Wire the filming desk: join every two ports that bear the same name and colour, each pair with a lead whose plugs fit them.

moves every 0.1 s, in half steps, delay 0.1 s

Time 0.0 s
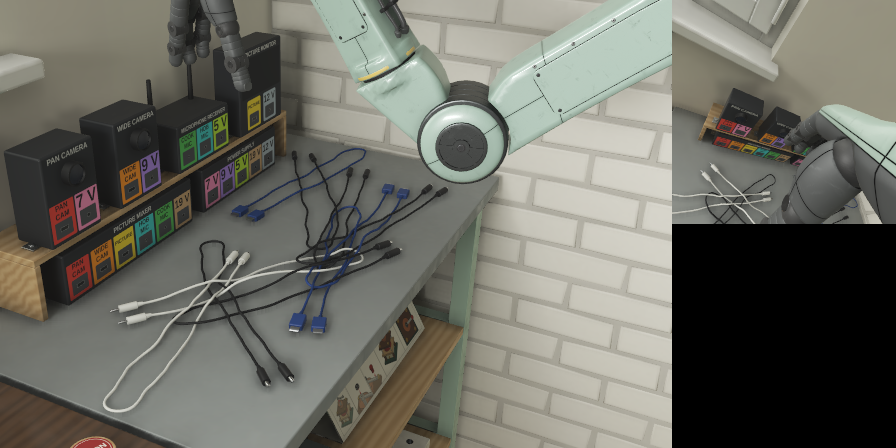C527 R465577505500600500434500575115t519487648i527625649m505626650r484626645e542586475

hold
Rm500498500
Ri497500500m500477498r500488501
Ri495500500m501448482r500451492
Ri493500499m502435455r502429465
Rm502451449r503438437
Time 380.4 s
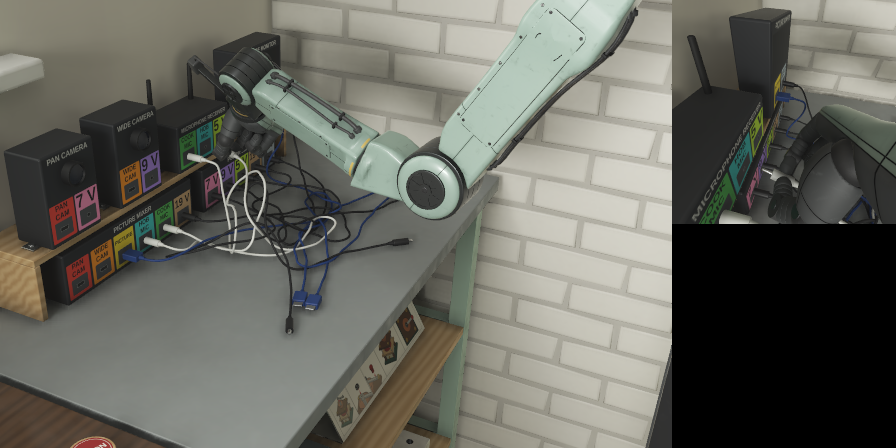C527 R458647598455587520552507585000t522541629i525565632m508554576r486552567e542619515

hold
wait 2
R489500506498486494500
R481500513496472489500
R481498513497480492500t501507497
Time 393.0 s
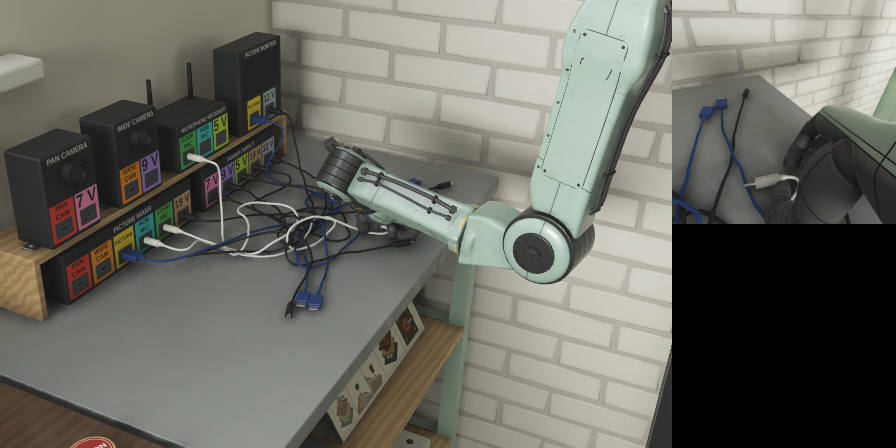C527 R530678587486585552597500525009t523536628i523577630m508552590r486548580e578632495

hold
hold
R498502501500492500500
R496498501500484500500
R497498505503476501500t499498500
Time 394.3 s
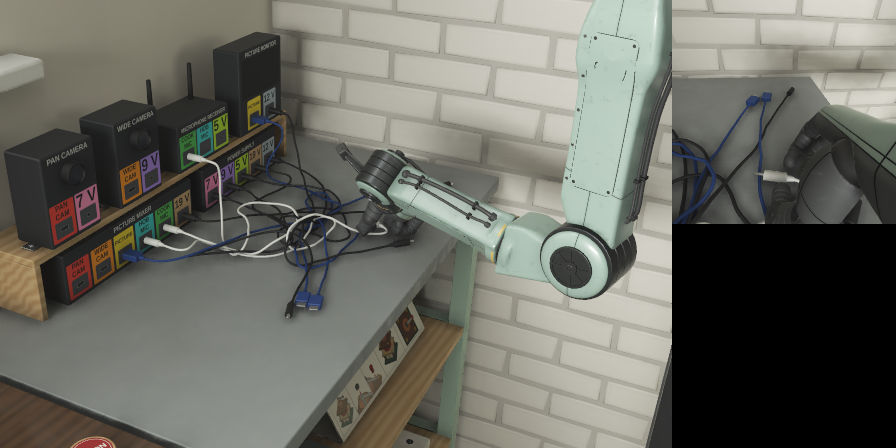C527 R527678589466585541577500563011t522535629i523577630m508552590r486548580e589632487

hold
hold
R501504502502492499500t500503500i501497500
R501502504502484499500t500504500i501495500
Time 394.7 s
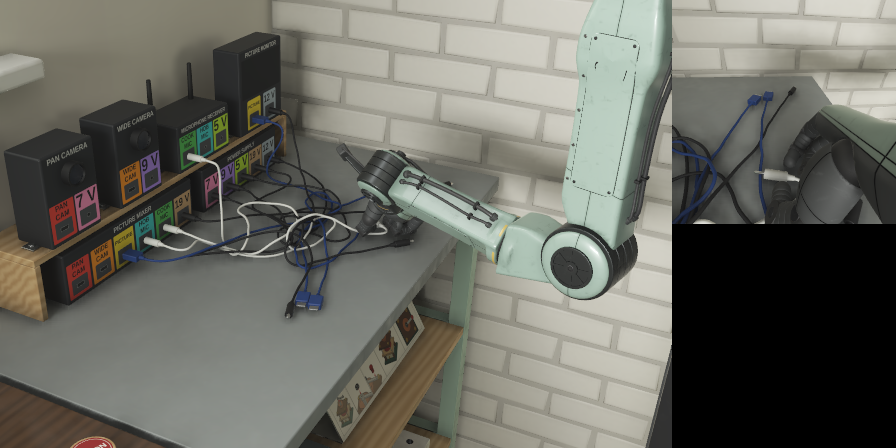C527 R526678589465585540576500565010t522536628i523577630m508552590r486548580e589632487

R501502504500482500500
R499502503500482500500i500495500
R501504502502488499500t499502500i500495500
R501506502i500495500
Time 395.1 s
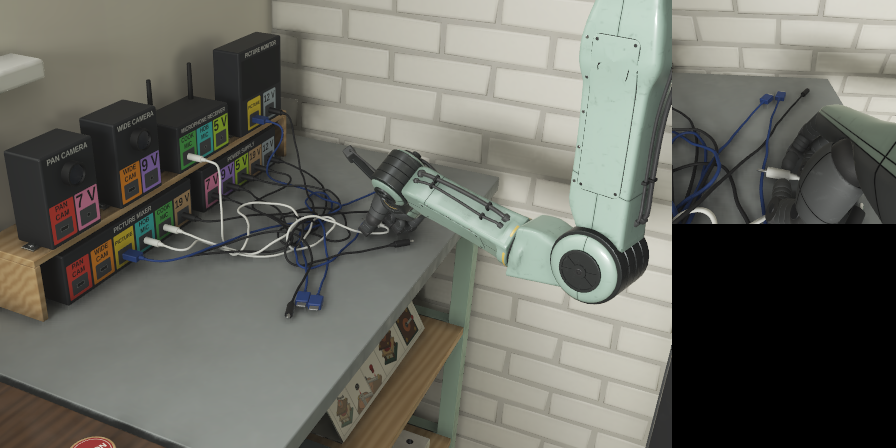C527 R526678590461585536567500574004t523539628i524571630m508552590r486548580e591632484

R501506502500500500500t499502500i500495500
Rt499504500i500495500
Ri500501500
Rt499502500i500498499m500500499r500500499
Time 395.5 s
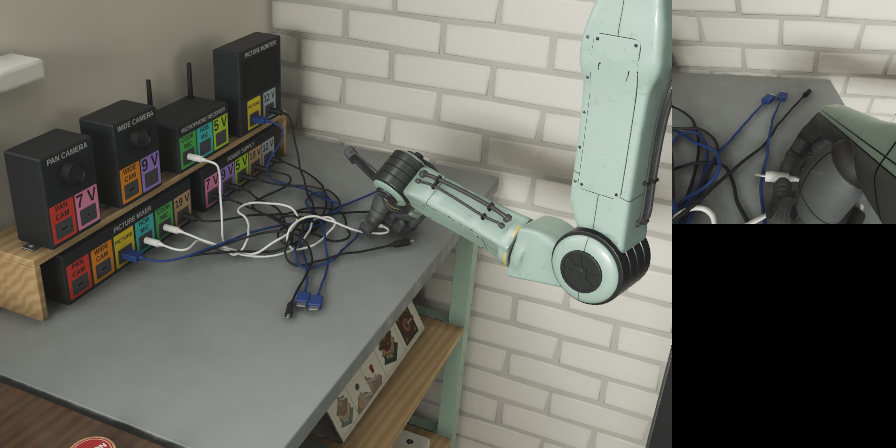C527 R526678590460585535566500575000t523540629i525566631m508552590r486548580e592632483

Rt500504498i501495497m500500497r500500497
Rt499504498m500499496r500500496
R500500500m500500496
R500492500m500500496r500500496
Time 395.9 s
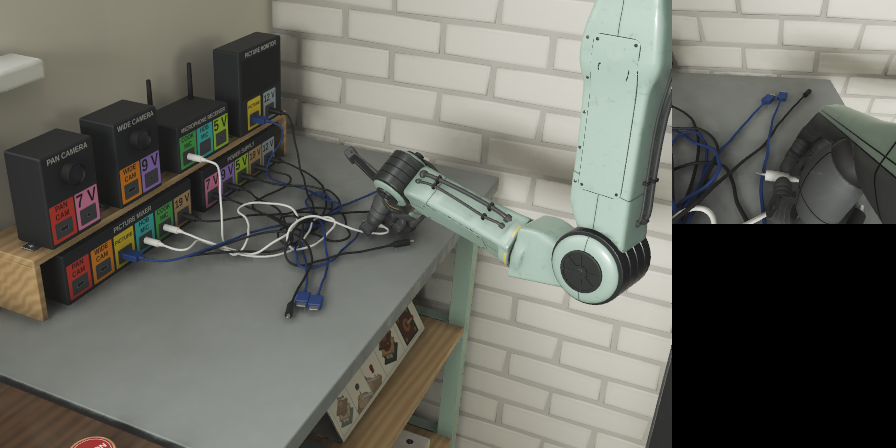C527 R526678590460585535566500575000t523540628i525566630m508552586r486549577e592632483

R500482500t500505498m500500496
R500478500t500504499i500497499m500500496r500500497
R500486500t500503499i500498499m500500496r500501497
Rm500501498
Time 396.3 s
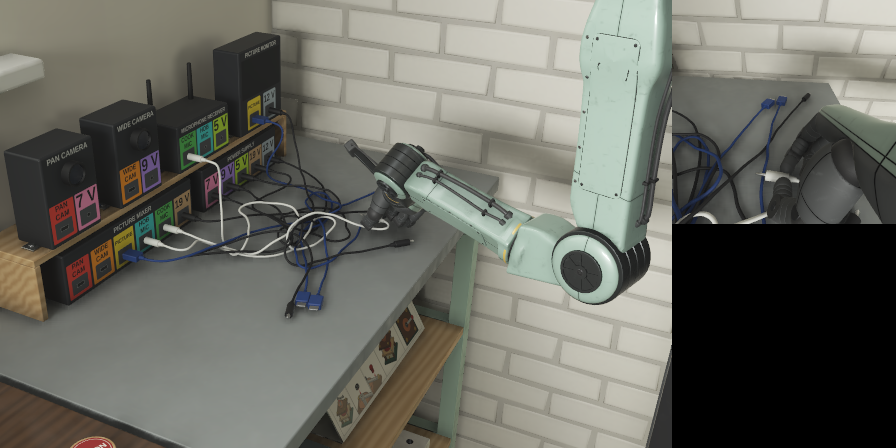C527 R526675590460585536567500575000t523541629i525566630m508552581r486549573e592632483

Rm500501500r500501499
Rr500500501
R498494501t500504499i501496499m500500502
R494474500t500506498i501495498m500500499r500501499
R485454501m500500497r500501497
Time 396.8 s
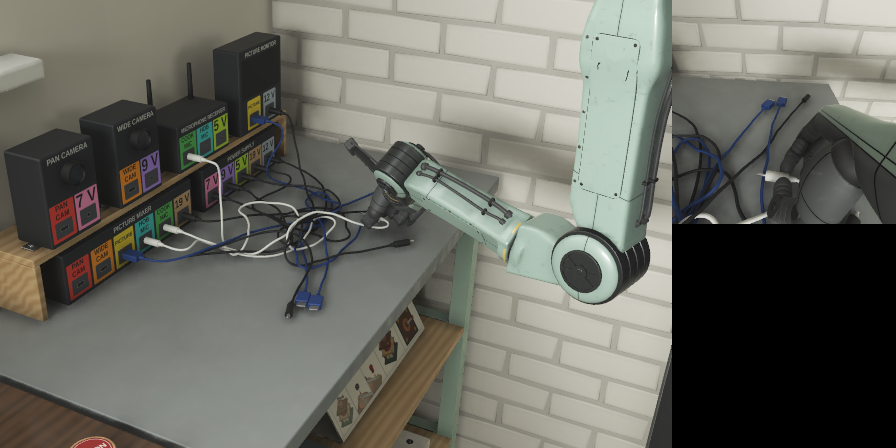C527 R526674590460585536567500575000t522541629i525566631m508553581r486549572e592632483

R466436501500496500500i501494497
R445426499500494500500m500500497r500501497
R425428502500492500500t501507497m500501498
R411436504500492500500i501493496m500501498
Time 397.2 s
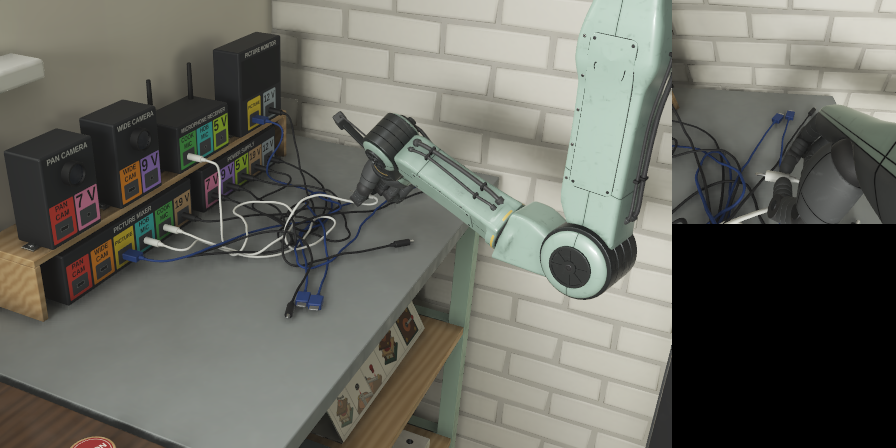C527 R519661590459584535565500576000t522541629i525565631m508553578r486551569e587633488

R401444506500492500500i501494497
R396452505500490500500
R393462508498490501500t500506497
R392470511499490503500t500507497i501493497
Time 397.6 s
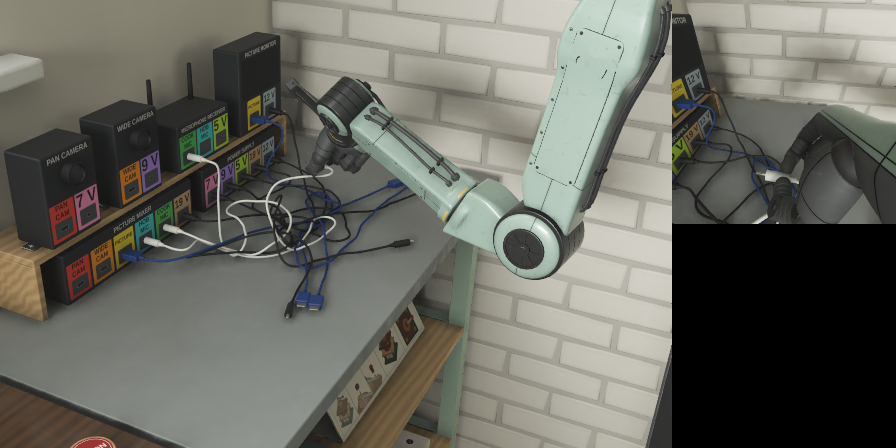C527 R498648591458584533560499580000t523541629i525565631m508554576r486551568e573631499

R391480513501490502500t500508496i501492496
R392490517501492502500t501509495i502491495
R405502519501494502500t501511495i502490495
R422510518t501512494i502489494
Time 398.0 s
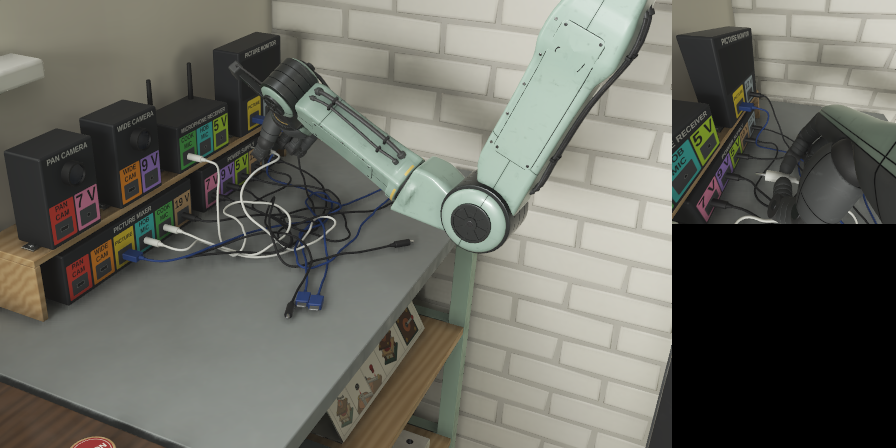C527 R473644594455584530555500584000t522541629i525565631m508554576r486551568e555626507

R446514516
R468514513
R485510507
Rt501510495i502490495r500501499
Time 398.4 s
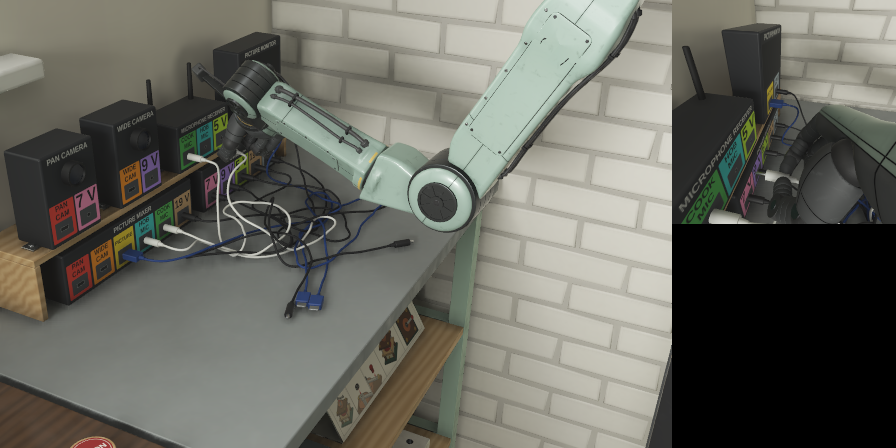C527 R460646597455584529554500584000t523541629i525565631m508554576r486551568e545621512

Rt500507497i501493497m500500499
Rt500506497i501495497
R501500502
R494500506499500498500
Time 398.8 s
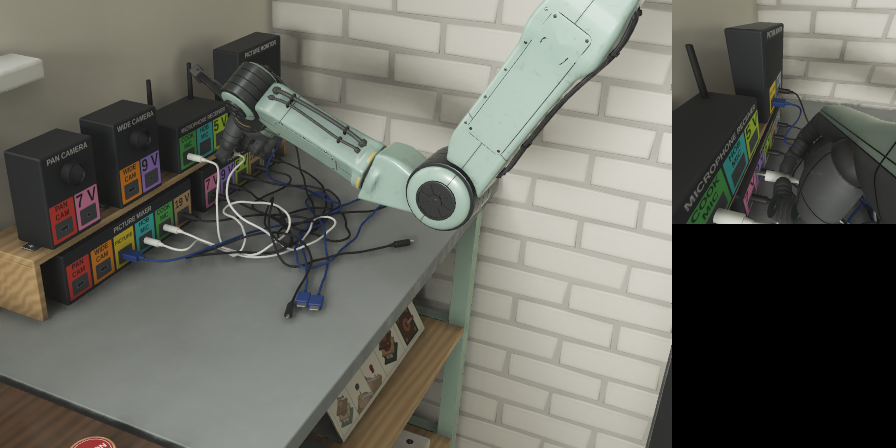C527 R460647597454584529554500584000t522541629i525565631m509554575r486552567e545621512

R484500509497500497500
R480500511
R482500510
R487500506
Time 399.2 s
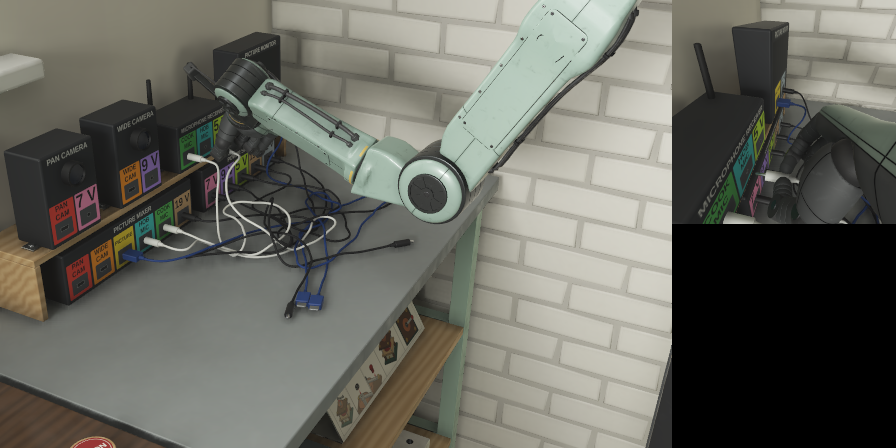C527 R457647599456585528554500584000t522541629i525565631m509554575r486552567e542619514

R493500504
R495500504
R495498504
R496500501
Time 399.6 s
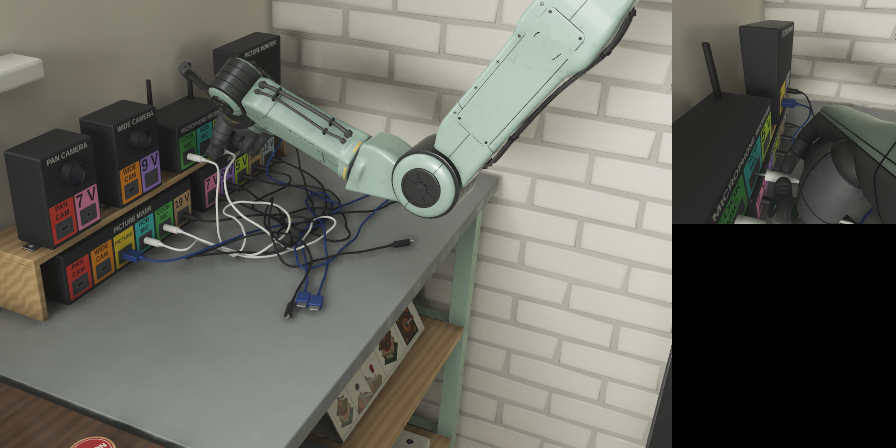C527 R455647600456585528554500584000t522541629i525565631m509554575r486552567e540618515

hold
hold
hold
R498500501t501509496i502491495m500500502r500499501
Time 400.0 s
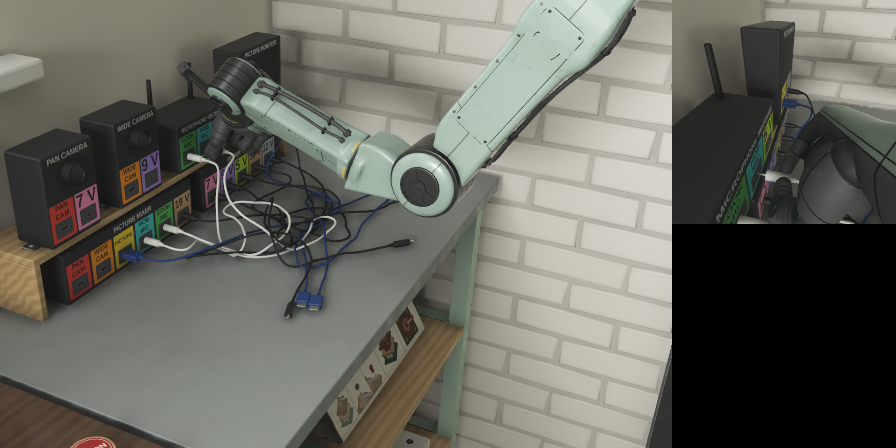C527 R454647600455585528554500584000t522541629i525565631m509554575r486552567e540618515

Rt502514493i503487492
R498498501i503486492m500500501
R496498501
R494498502t502517491i504484490
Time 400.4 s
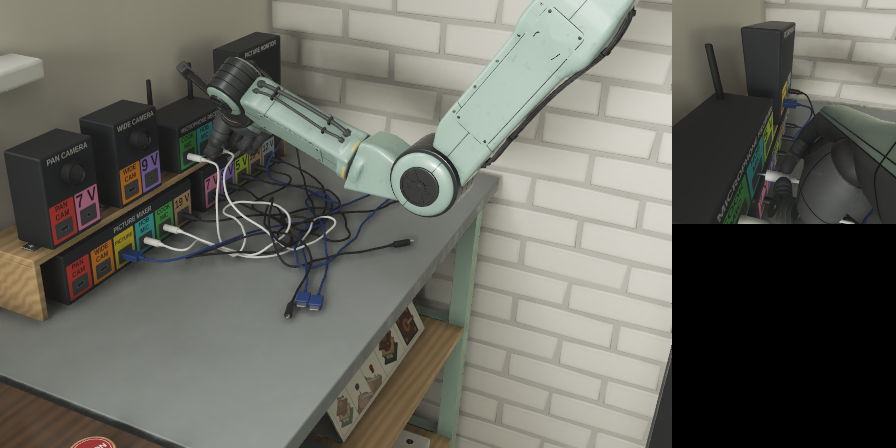C527 R454647600455585528554500584000t522541629i525565631m509554577r486551568e540618515

R491498505t502520489i504482487
R485498507t503523487i505479485
R480498509t504525485i506477483m500500499r500500499
R478500511t504528483i506475480
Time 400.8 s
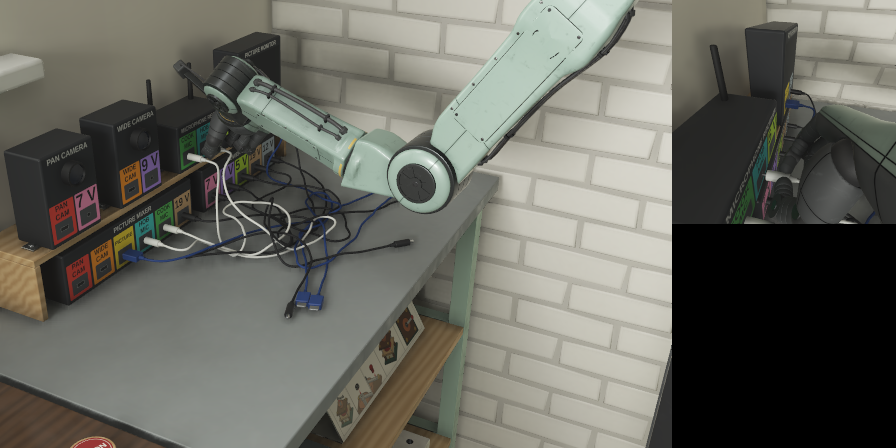C527 R453647601456585528554500584000t521542629i525565631m509554576r486551568e538617516

R475500513t506528483i507473479
R478498511
Rt508528483
hold
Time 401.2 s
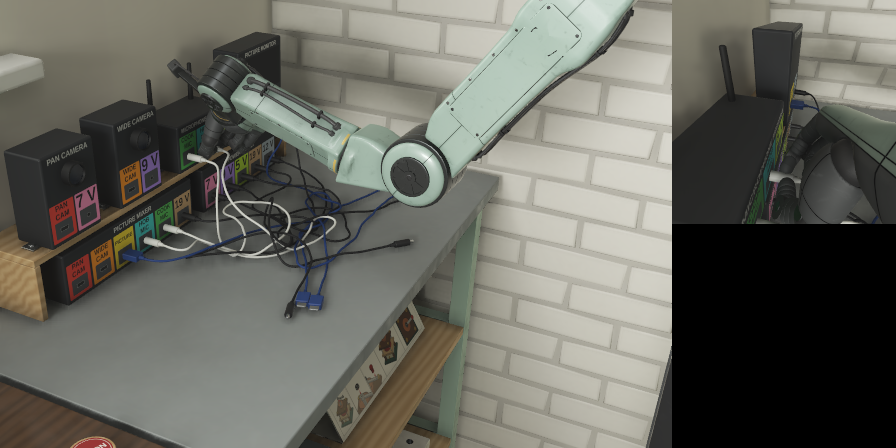C527 R451647602456585528554500584000t518542628i525565632m509554576r486551567e536615517

hold
R493500504
R496500501
R498502501
R500502500
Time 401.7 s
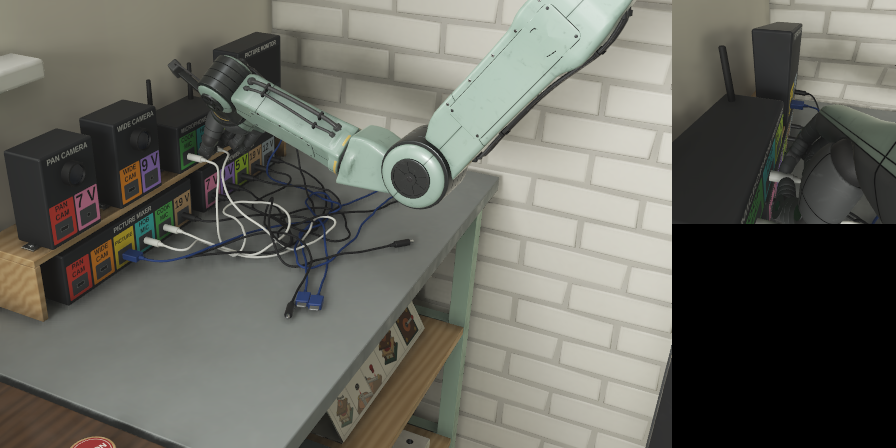C527 R451647602455585528554500584000t519542628i525565632m509554575r486551567e537615517

R500502500
hold
hold
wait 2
Rt503515492i503485490
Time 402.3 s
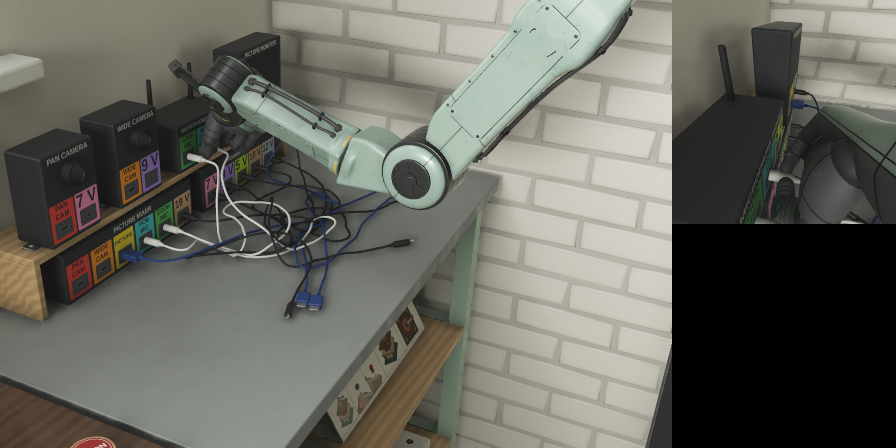C527 R451647602455585528553500584000t519542629i525565632m509554575r486551567e537616516

R496500501t499500500i500499500
R494500502t500499500i500501500
Rt500499500
R500504500t501499500i500501500
R507504496t501499500i500501500
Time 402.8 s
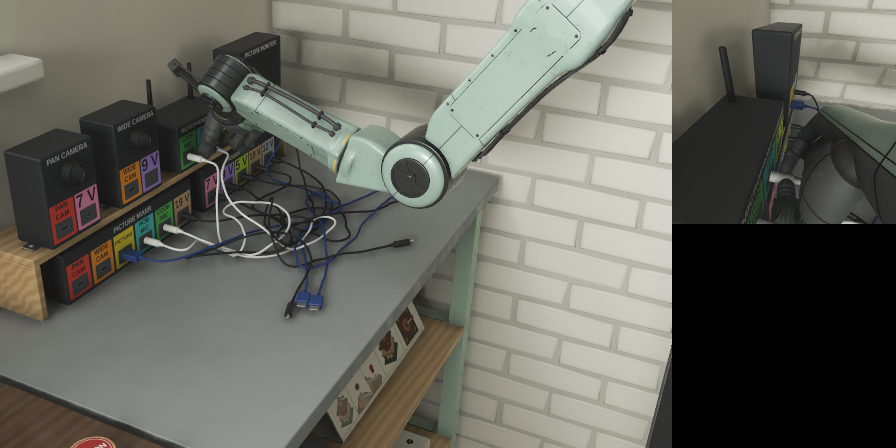C527 R450646602455585528554500584000t519541629i525566632m509554575r486551567e536615517

R521500489t501495500i499505500m500500501r500500501
R534494482t501491500i498511499m500499506r500498506
R544478479t502492500i499510498m500498509r501497508
R546464478t502498500i500504499m500498509r501497508
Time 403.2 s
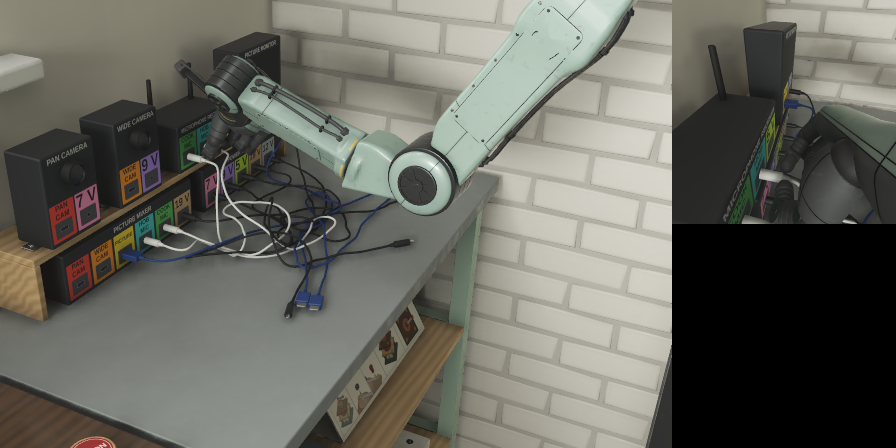C527 R454646600455585528554500584006t520537629i524571632m509554577r486551569e540618515

R538460481t501503500m499500507r500499507
R527462487t500505500i500498500m499501505
R513476494
R504494499m500500502r500500501
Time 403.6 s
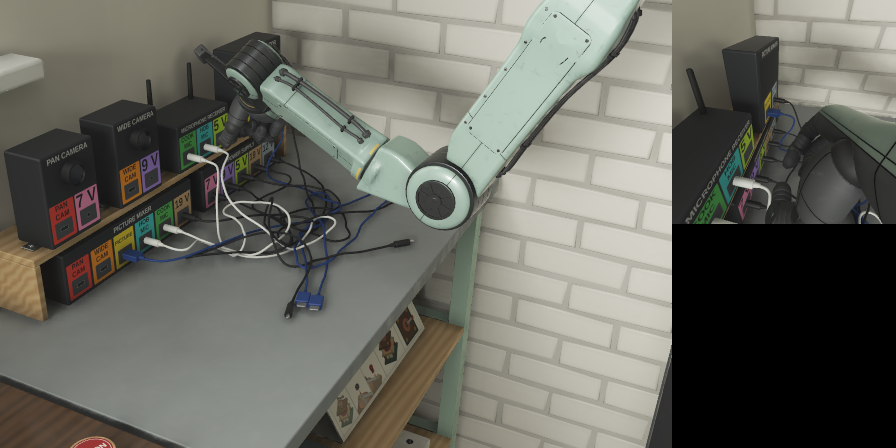C527 R463638596455585528553500584009t522536629i524576631m508552587r487548578e545621512

Rr500500501
Rm500500501
R503496501t501497500i500503500
R517486501499498498500t500493500i499506500
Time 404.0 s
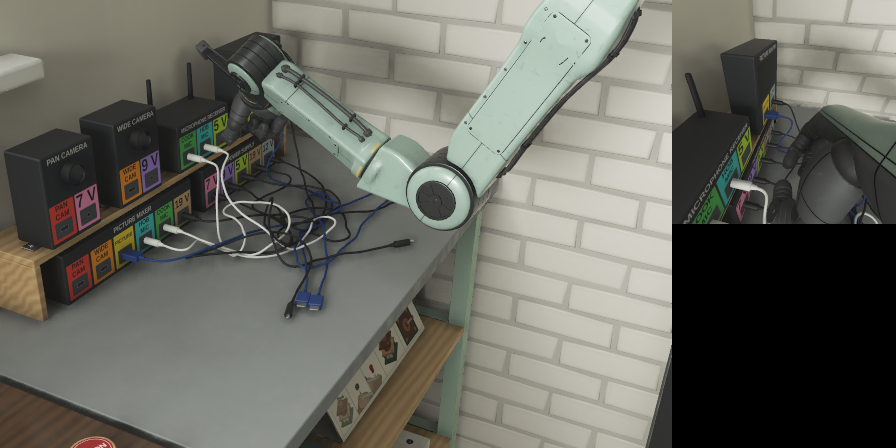C527 R463637595456585528554500584007t522538629i524576631m508552589r486548580e545621512

R535476503499494496500
R556480515494480489500t500496500
R571488529492466482500
R581498540491460478500
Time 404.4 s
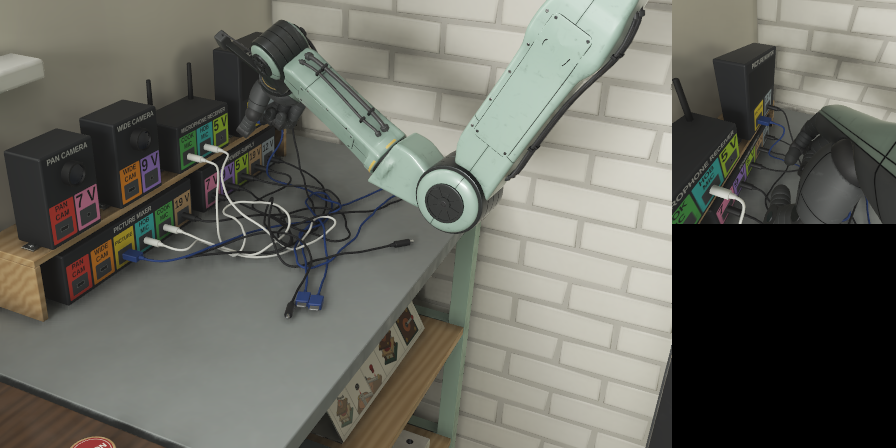C527 R473633597458588521544500590016t522532629i523581631m508553589r486548580e549623513

R585508546492456475500
R585516547493454473500
R584522548495456472500
R582526549499456473500
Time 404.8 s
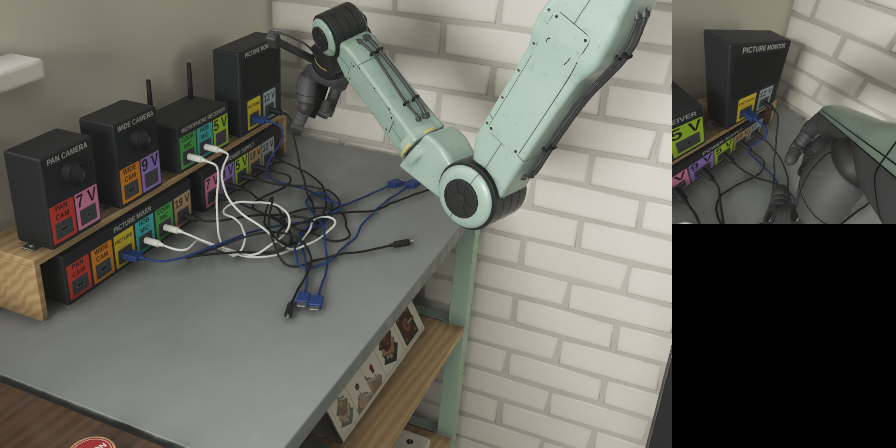C527 R492636607472596503512500599016t522531629i523581631m508553589r486548580e558624518

R582528551501456472500
R580532551504456473500
R578536550506456475500
R577540548508458474500
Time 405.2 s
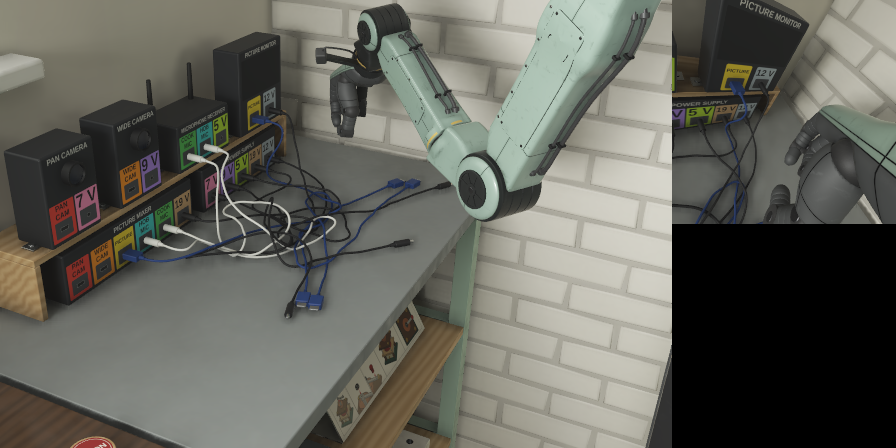C527 R511642618492600498478500597016t522532629i523581631m508553589r486548580e565624524

R577542548511458475500
R575548549513458477500
R571554548514460478500
R559554539511468482500
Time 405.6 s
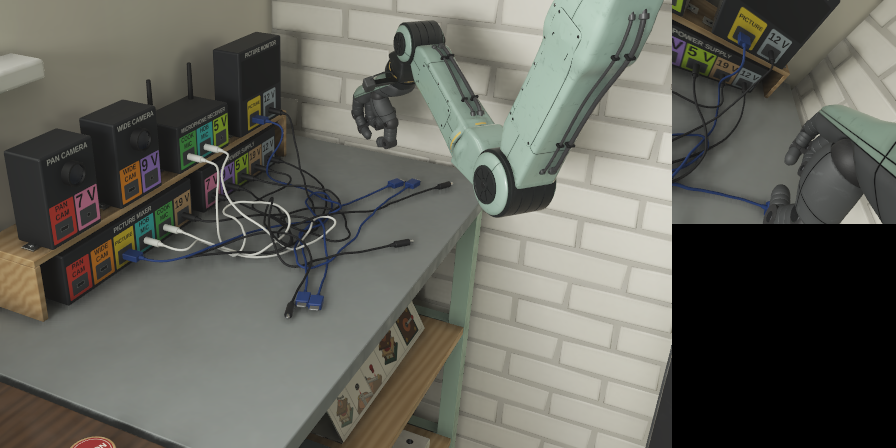C527 R528653629510599506448500585016t522531629i523581631m508553589r486548580e571624526

R548552530508476487500
R530544520506488494500
R516534509504496499500
R505518503
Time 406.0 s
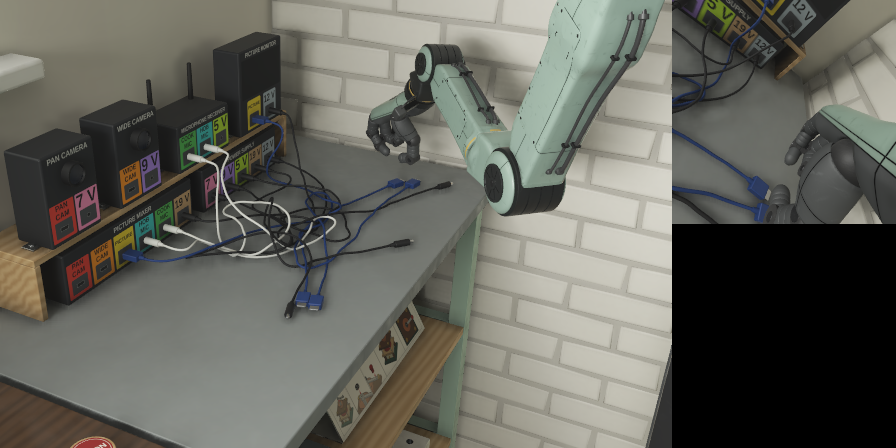C527 R537663635516598513436500577016t522531629i523581631m508553589r486548580e575624527

hold
hold
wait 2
R498508501494500496500
R497516503488502489500
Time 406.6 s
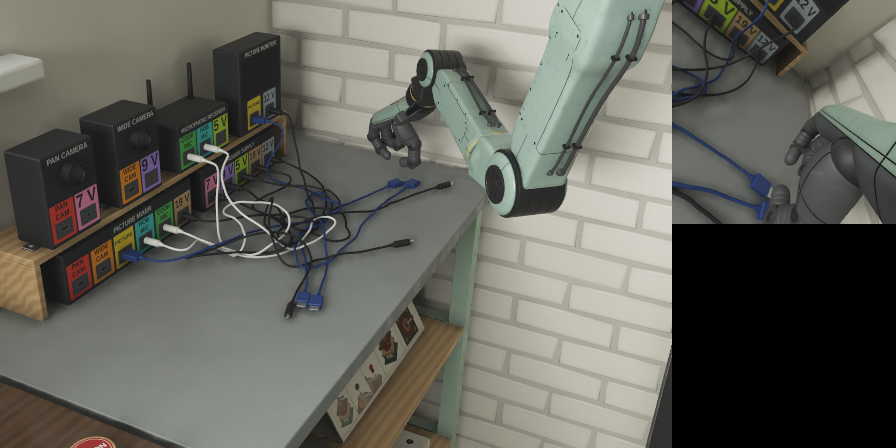C527 R538665636516598514435500576016t522531629i523581631m508553589r486548580e575625527

R496528506485502488500
R497538505486500490500
R499540503492500494500
R499534503
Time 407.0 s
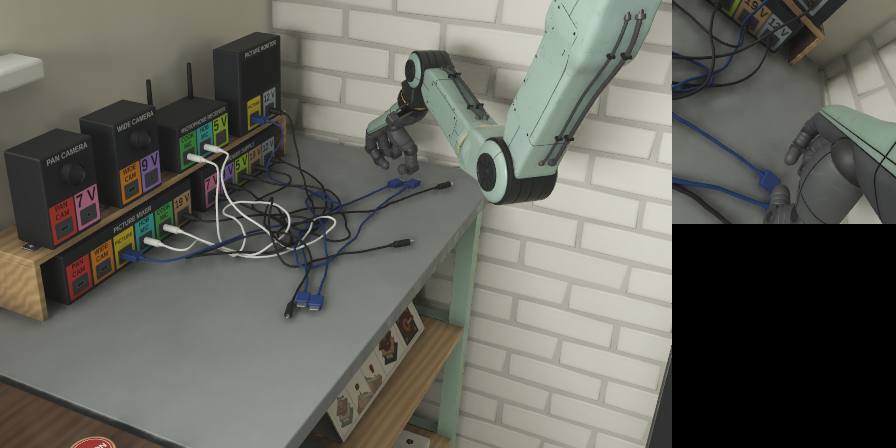C527 R538671636524597504436512576016t522531629i523581631m508553589r486548580e572622533

R500526500
R500516500
R497510503506496504500
R494504506511492507500
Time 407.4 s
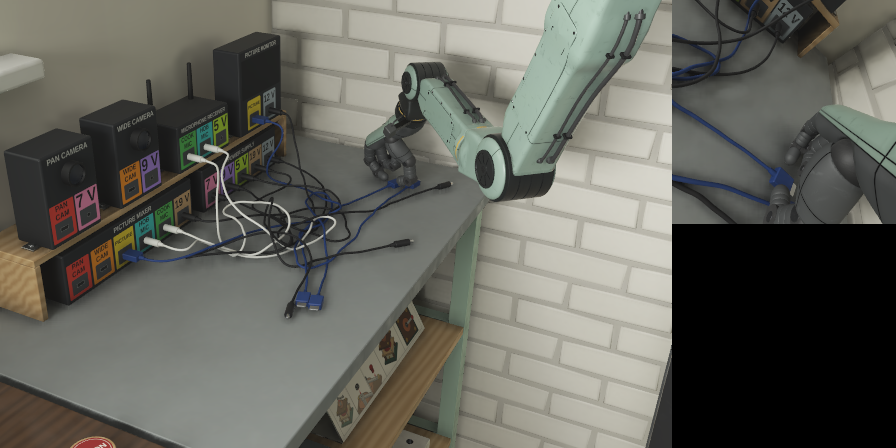C527 R537677636524597503437514576016t522531629i523581631m508553589r486548580e572621533

R493502504514492510500
R495504504515494514500
R500506500
R503508497
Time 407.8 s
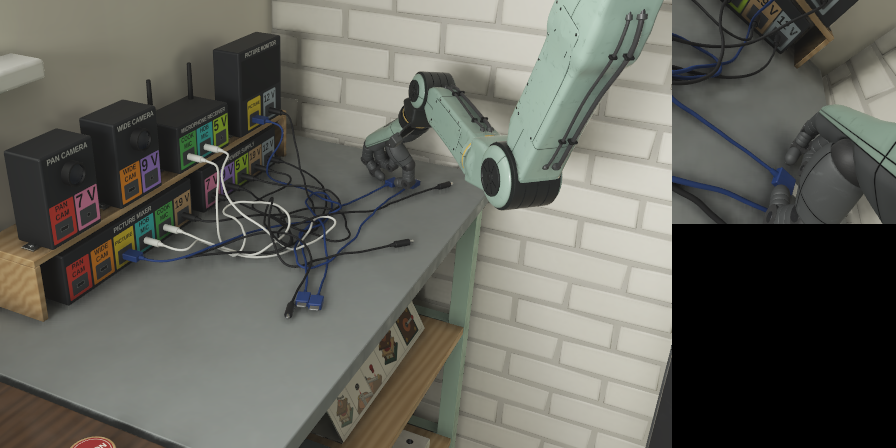C527 R536678638516598513432502573016t522531629i523581630m508553589r486548580e574624529

R503508497
R503508497500500500500
hold
hold
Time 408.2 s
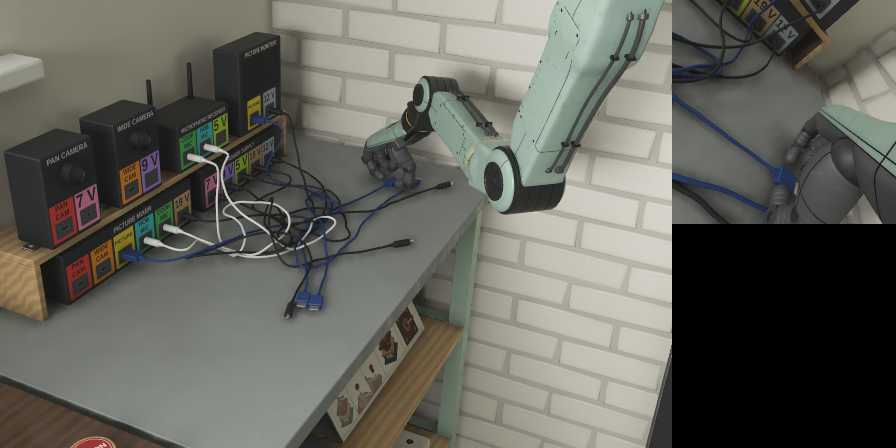C527 R536678638515598515432499573016t522531629i523582630m508553589r486548580e575624528

hold
Rt500503500i500497500
Rt500505500i500495500
hold
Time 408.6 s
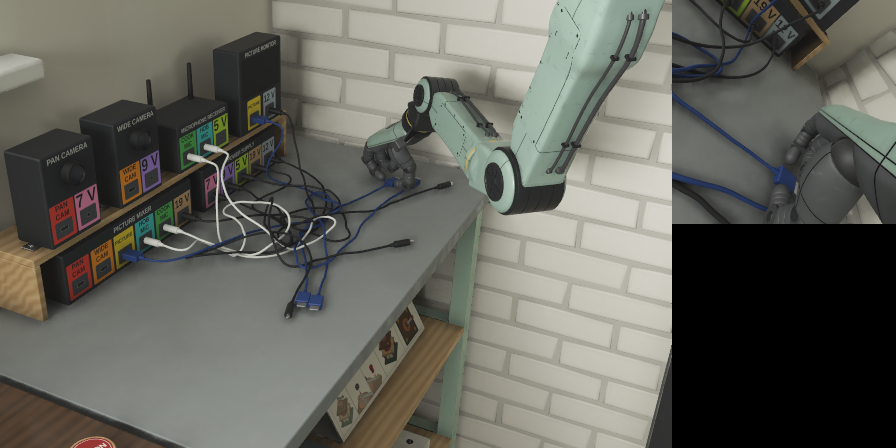C527 R536678638515598515432499573015t522533629i523581630m508553589r486548580e575624528

Ri500496501
Ri500496501
Ri500496501
Rt500502500i500496501
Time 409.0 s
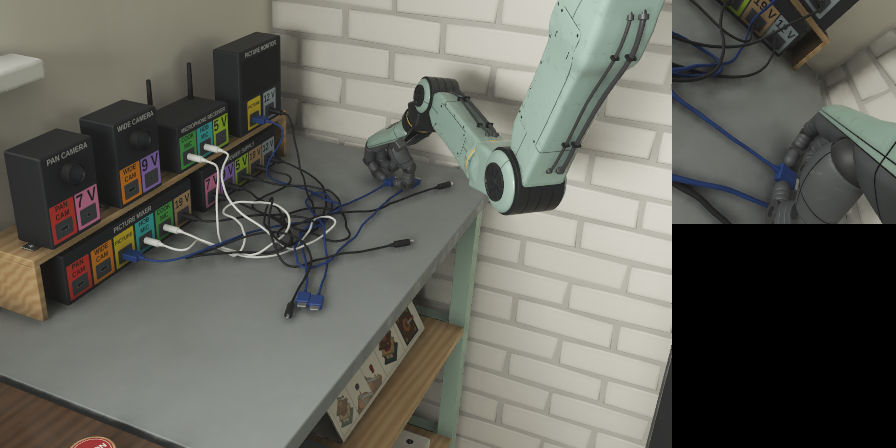C527 R536678638515598515432499573009t522536629i524576630m508553589r486548580e575624528

Rt500501500i500501501
Rt501509496i502491496m500500498r500500498
Rt503520490i504481490m500500496r500500496
Rt504528484i506474484
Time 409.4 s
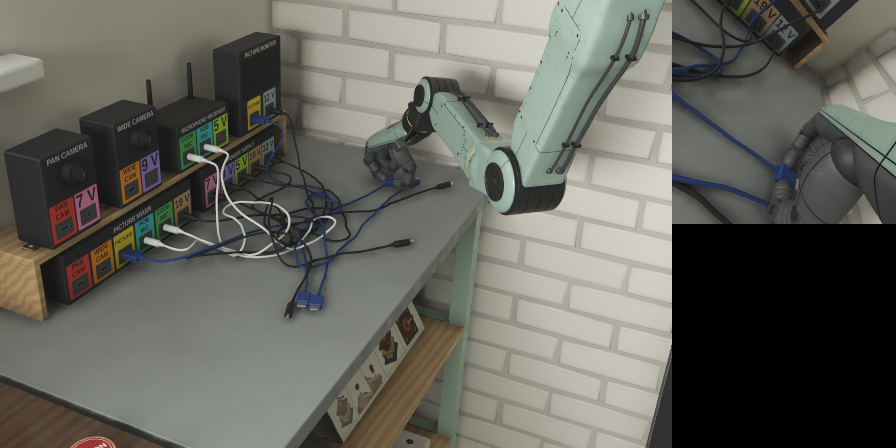C527 R536678638515598515432499573006t522538628i524574629m508553588r486548579e575624528

Rm500500496r500500496
R499504496i502475484m500500496r500500497
R499496498i505474484r500500497
R502488499t504528483m500500496r500501497
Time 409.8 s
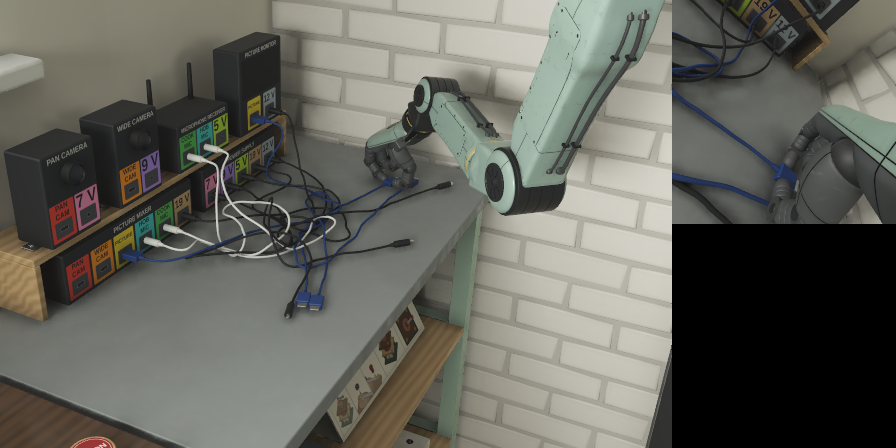C527 R536678638515598515432499573005t523539629i524573630m508553583r486548574e575624528

R500478500t503527484m500500496r500501497
R500478500500494500500t503523487i505477487r500501497
R498484501500482500500t502519490i504481490m500500497r500501497
R497488503500472500500t502515492i503485492m500500497r500501497
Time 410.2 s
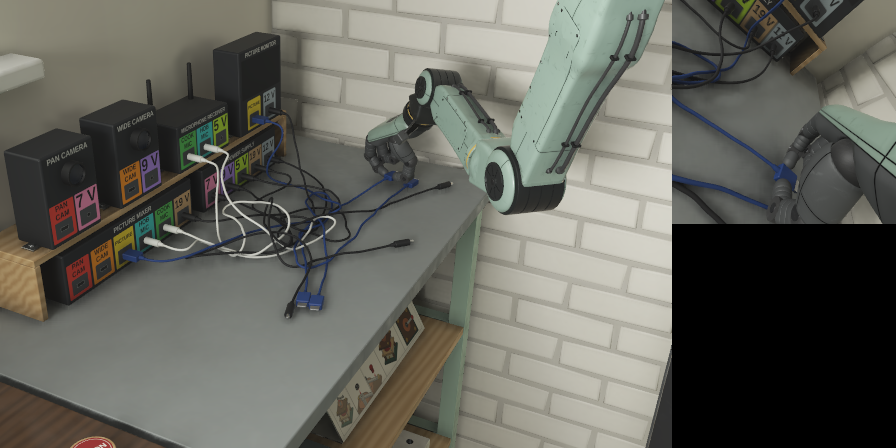C527 R536674637514598515429499570005t522539629i524573631m508553579r486549570e575624528

R494490506500464500500t502513494i503486493m500500497r500501497
R492492507500458500500t502516492i503483491m500501498r500501498
R492496507498456501500t502519490i504481489r500502499
R490498508498456501500t503522488i505479487
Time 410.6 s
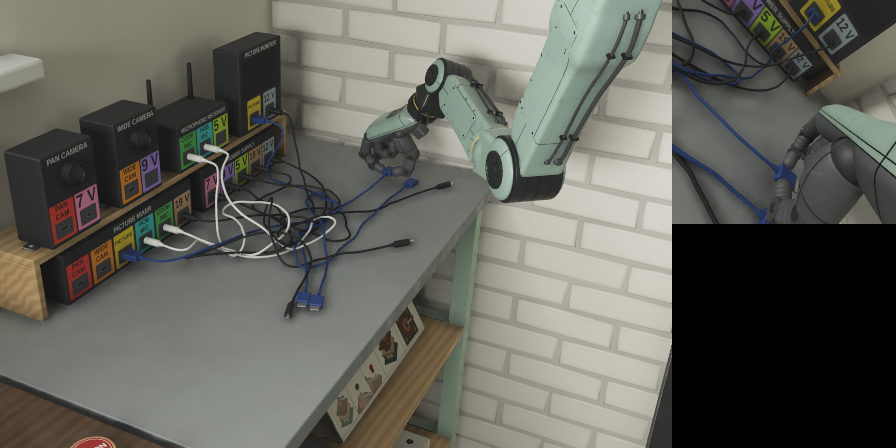C527 R534672639510598519412500547005t522539629i524573631m508553576r486551567e576622533

R490498508500458500500t503525486i505476485
R492500507500458500500t504527484i506474483
R490500508500456500500t504528483i506473482
R490502508500456500500
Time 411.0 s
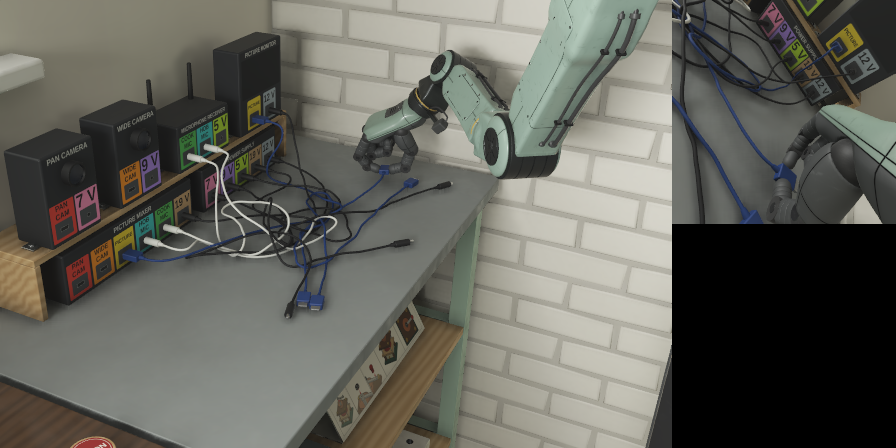C527 R532672640503598521401500516006t523539629i524573631m508554575r486552567e576617542

R490506508498458501500
R490508508498460501500
R490510508500466500500
R493514504500476500500
